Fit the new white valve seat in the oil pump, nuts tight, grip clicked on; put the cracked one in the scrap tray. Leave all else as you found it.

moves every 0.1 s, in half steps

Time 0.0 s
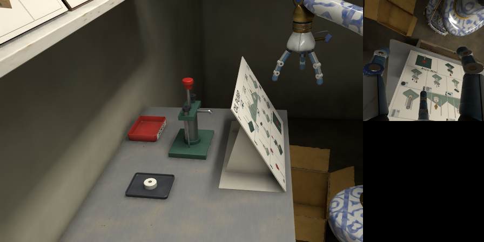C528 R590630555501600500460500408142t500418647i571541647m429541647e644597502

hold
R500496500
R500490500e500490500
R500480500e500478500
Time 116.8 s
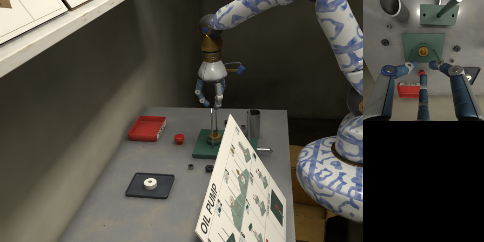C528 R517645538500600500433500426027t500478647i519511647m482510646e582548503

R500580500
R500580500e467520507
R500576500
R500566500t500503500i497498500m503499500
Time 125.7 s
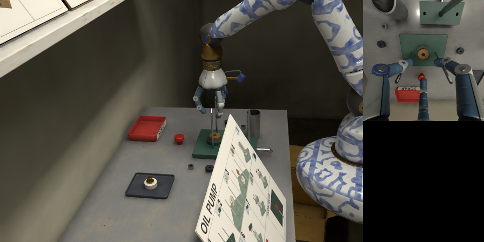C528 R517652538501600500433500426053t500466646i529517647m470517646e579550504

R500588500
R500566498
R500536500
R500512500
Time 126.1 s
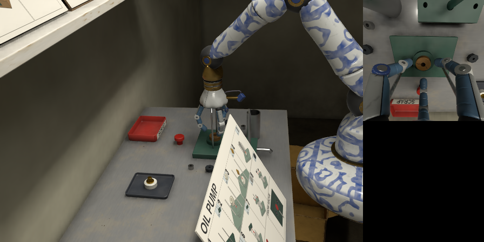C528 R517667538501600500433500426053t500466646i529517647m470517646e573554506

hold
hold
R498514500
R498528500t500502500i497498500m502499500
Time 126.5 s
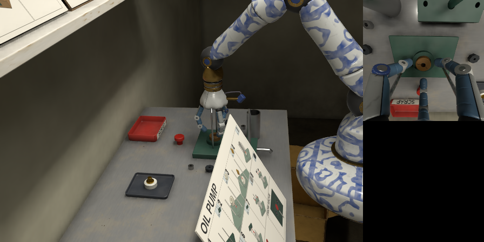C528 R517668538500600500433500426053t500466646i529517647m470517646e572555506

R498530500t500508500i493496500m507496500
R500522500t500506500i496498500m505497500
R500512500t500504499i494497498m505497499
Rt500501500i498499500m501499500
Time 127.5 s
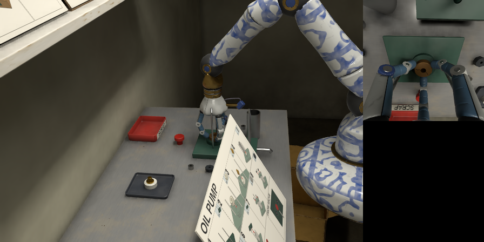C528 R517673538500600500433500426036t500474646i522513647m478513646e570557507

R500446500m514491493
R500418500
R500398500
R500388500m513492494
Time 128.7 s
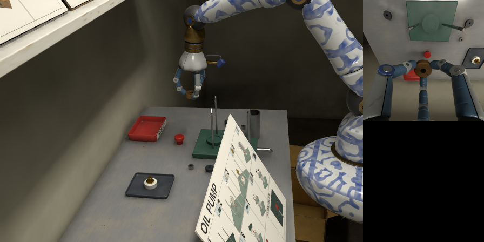C528 R497637549489599506433497426034t500475646i521512646m478512646e573554507

R412556545508502517500
R412556545510502517500
R412556545510500519500
R412556545510500519500
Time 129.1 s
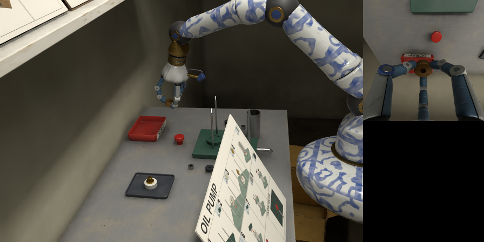C528 R479649558478597511433494426034t500475646i521512646m478512646e561566513

R414556544508502519500
R414556544508502517500
R416554544508500517500
R427546537507500515500
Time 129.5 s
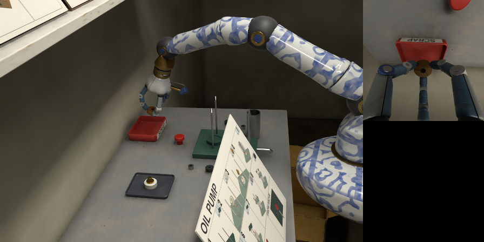C528 R461660568468593516433490426034t500475646i521512646m478512646e551584519

R444536527507500513500t500511496i487491493
R469520515505500510500
hold
R498500502
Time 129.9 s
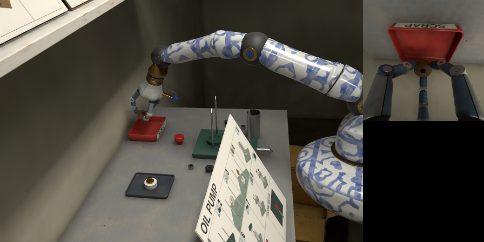C528 R453664572463591519434489426034t500474646i520512646m478512646e547593521

R498500500
R498502500
R502502500
R508506501
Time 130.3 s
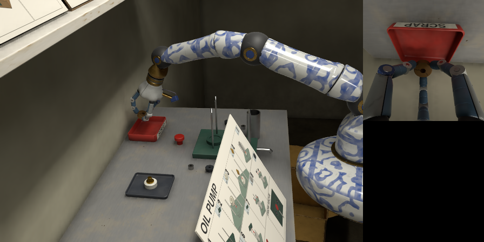C528 R453665572462591519434489426034t500474646i520512646m478512646e547593521

R514512503
R512524503
R506534501
R500544500
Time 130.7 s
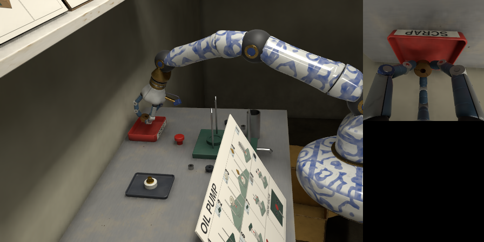C528 R455670572462591519434488426034t500474646i520512646m478512646e548592522

R500546500
R500536500
R500524500
R500512500
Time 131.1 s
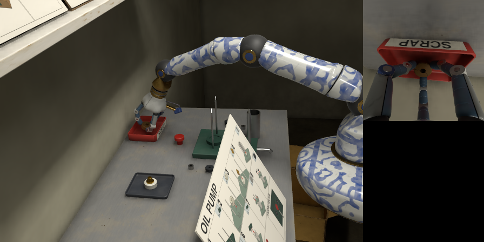C528 R455677572462591519434488426034t500474646i520512646m478512646e547596523

Rt500509497i491493496m510494496
R500502500t500503499i497498499m503498499
R500502500t500499500i501500500m499500500
Rt500499500i501501500m499501500
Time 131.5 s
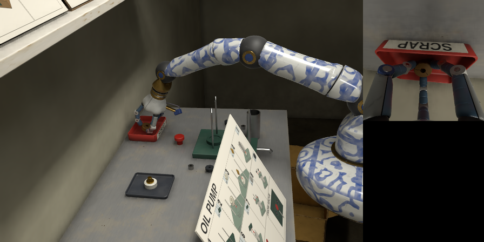C528 R455678572462591519434488426036t500473646i521512646m477513646e547596523

Rt500498500i501501500m499501500
Rt500498500i502501500m498501500
Rt500497500i503501500m497501500
Ri502501500
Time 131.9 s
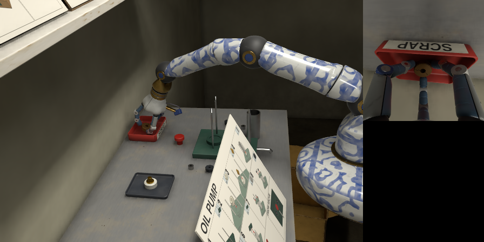C528 R455678572462591519434488426041t500471646i523514646m475514646e547596523

Ri503502500m499501500
R500496500t500499500m499501500
R500476500i502501500
R500450498t500499500e505476485
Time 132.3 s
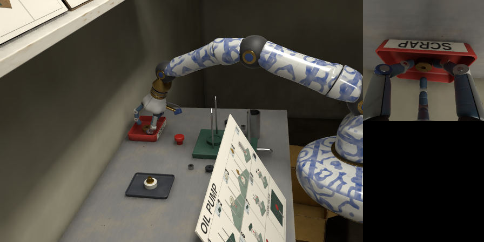C528 R455677572462591519434488426045t500469646i526515646m473515646e547595523

R501426492
R502416484500500498500t500497500i503501500m498502500
R504438455497500492500t500497500i503502500m497502500
R507472423495500488500i503502500
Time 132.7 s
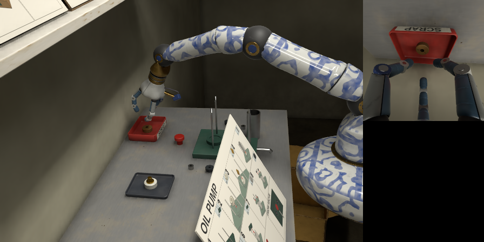C528 R456662568464591519434489426050t500467646i528516646m472516646e548588518

R508496399493500487500
R510504391493500485500
R509508389493500485500
R509508387493498485500
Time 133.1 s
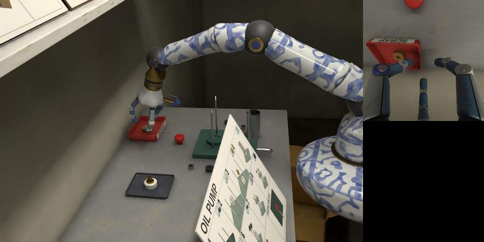C528 R457662545473595514433492426053t500466646i530517646m470517646e547581507

R511508386490498483500
R511508388490500483500
R511510388493500485500
R511508388493498485500
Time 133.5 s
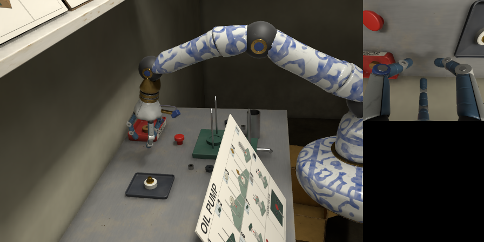C528 R460664522484598509432495426053t500466646i530517646m470517646e546580497

R509508387491498485500
R509510389491500485500
R509508389493500485500
R510508397493498485500
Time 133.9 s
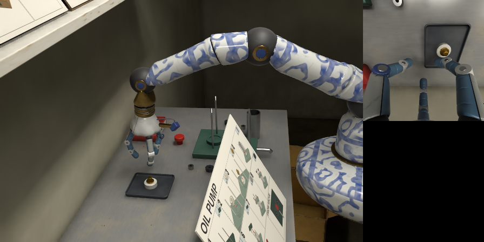C528 R462666498494600503432498426053t500466646i530517646m470517646e544582488

R507520423493498489500
R504530453495500492500
R502524478
hold
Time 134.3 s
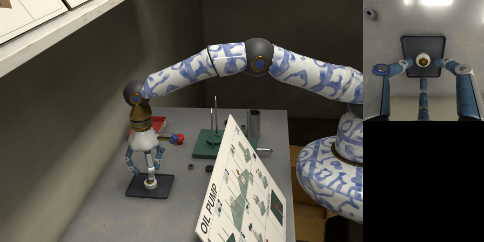C528 R463670486500600500433500426053t500466646i530517646m470517646e541587484

hold
hold
R502504504
R504512504
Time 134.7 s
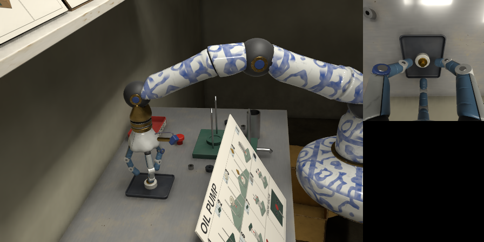C528 R463671486500600500433500426053t500466646i530517646m470517646e542587484

R504526504
R502538502t500502500i498499500m502499500
R500536500t500508500i493496500m507496500
R500526500t500504500i498499500m502499500
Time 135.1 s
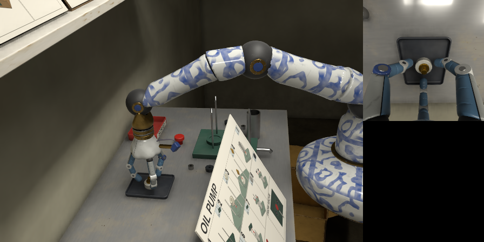C528 R464678486500600500433500426049t500468646i528516646m472516646e541589484

R500514500t500504499i494497499m506497499
Rt500501500i499499500m501499500
Rt500504500i496498500m504498500
Ri497498501m503498501
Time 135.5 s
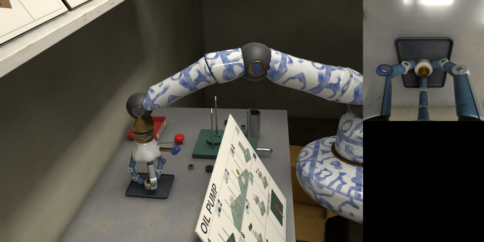C528 R463679486500600500433500426040t500473646i524514646m476514646e540590484

Rt500504500i496498500
Rt500501499i498499499m501499499
R500496500t500505498i493496497m506496497
R502476502t500509496i488493494m511494494
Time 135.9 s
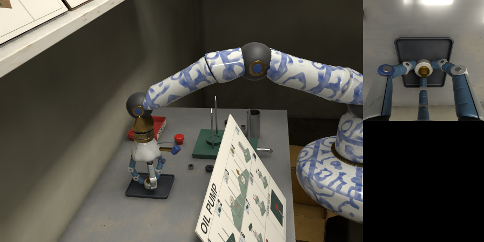C528 R463679486500600500433500426036t500474646i522513646m478512646e540589484

R509454509t500511496i487492494m513493494
R529444527
R547440546t500508498i490494496m509495497e539428512
R558438559
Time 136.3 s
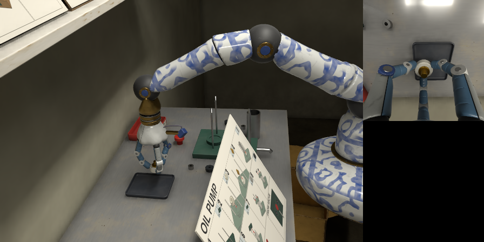C528 R470667493499600500433500426034t500475646i522513646m478512646e546579486

R564436562t500509497i489493495m511494496
R564438564t500510496i487492494m513493495
R566436564m513493494
R566436564t500511496i486492494
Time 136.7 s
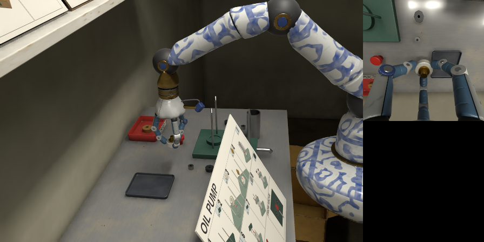C528 R484654506499600500433499426034t500475646i522513646m479512646e558564491

R567438566500502498500
R565438566
R564438564
R564436564
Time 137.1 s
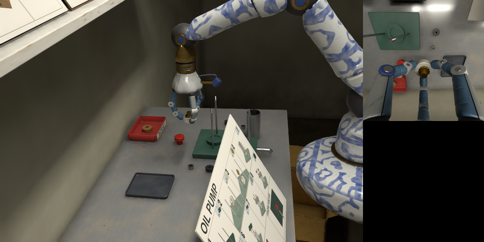C528 R498641519499600499432499427034t500475646i522513646m479512646e570554495

R567438566
R567444568
R567460566
R558496559
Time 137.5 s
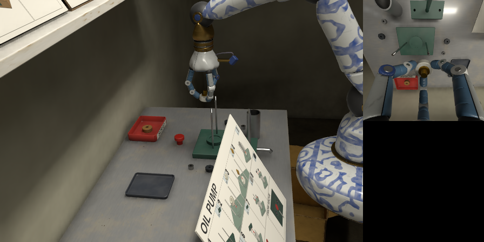C528 R512632533499600499432499427034t500475646i522513646m479512646e581547498

R545536546502502498500t500509496i489493495m510494496
R527574528t500507497i490494496m508495497
R511598513t500509496i488493495m510494496
R502608504t500510496i487492494m511493495
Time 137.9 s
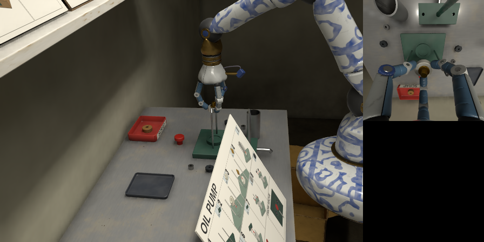C528 R517648538500600500431500427034t500475646i522513646m479512646e581548501

R500604502t500511496i486492494m512493495e459526510
R500588500e463524508
R500566498500500502500e471520507
R500536500
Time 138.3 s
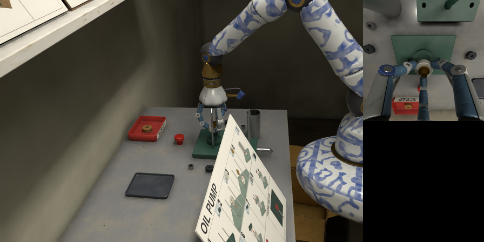C528 R517665538500600500432500427034t500475646i522513646m479512646e573554503

hold
hold
hold
R500524498
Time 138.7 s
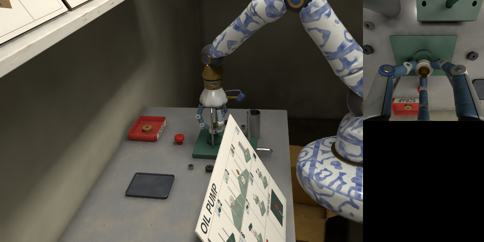C528 R517666538500600500432500427034t500475646i522513646m479512646e572554504

R500544498
R500540500
R502520500t500508497i490493496m509494496
R502506500t500503499i496498499m503498499
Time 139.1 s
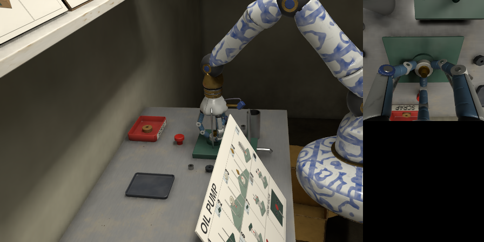C528 R517673538500600500432500427034t500475646i522513646m479512646e569557505

Rt500499500i501500500m499500500
Rt500499500i501501500m499501500
Rt500498500i501501500m499501500
Rt500498500i502501500m498501500
Rt500495500i504502500m496502500
Rm496502500
